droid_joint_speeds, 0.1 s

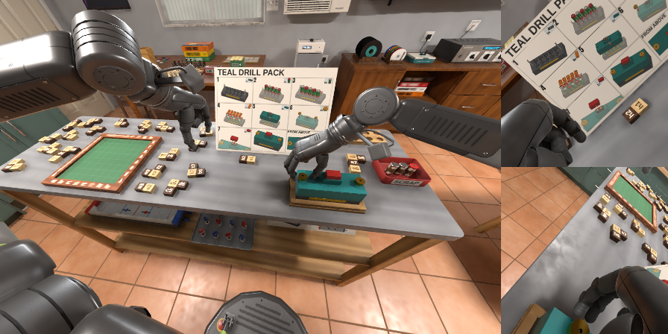R joints 105 29 -94 91 122 -63 -45, 465 -8 57, 0 -1 -100, -19 98 -1, 32, tips 16 23 124, 24 70 126, 6 70 125, -10 40 66, -21 39 59. L joints 150 67 -117 127 88 -77 59, 420 262 171, 0 0 -100, -100 0 0, 39, tips 15 -9 124, 15 -84 125, 7 -43 74, -10 -40 66, -22 -39 60. Torso joints 214. Base. Head 18 40. Camera 133 27 419, 64 24 -73, 31 -95 -4

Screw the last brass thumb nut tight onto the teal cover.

[-0.15, -0.68, 0.20, -1.02, 0.26, -1.47, -1.93, 0.67, 0.000, 0.000, 0.000, 0.000, 0.000, 0.000, 0.000, 0.000, 0.000, 0.000, 0.000, 0.000, 0.000, 0.000, 0.000, 0.00, 0.00, 0.00, 0.01, 0.00, 0.00, 0.00, 0.59, 0.000, 0.000, 0.000, 0.000, 0.000, 0.000, 0.000, 0.000, 0.000, 0.000, 0.000, 0.000, 0.000, 0.000, 0.000, 0.001, 0.000, 0.000, 0.00, 0.00, 0.00]
